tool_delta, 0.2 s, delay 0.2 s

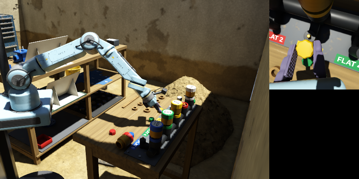R 150 581 1030, 65 76 -4, -5 -1 -100, 30. Base. Camera 674, 1 41 91, 100 -3 0

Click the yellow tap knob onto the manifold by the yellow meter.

R511504523499499500492
